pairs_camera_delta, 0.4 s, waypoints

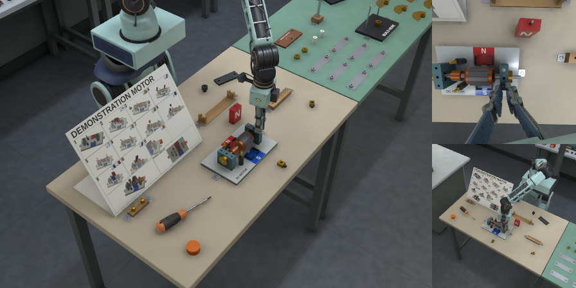R 147 -59 1776, 0 71 70, 37 -65 66, 11. Base. Camera 1301, 0 -71 -71

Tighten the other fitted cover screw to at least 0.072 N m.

position x=-1 y=-1 z=-1 rotation rx=+0.2 ry=-33.6 rz=-33.6 grip=+12 | base forward=+0 left=+0 turn_left=+0.0
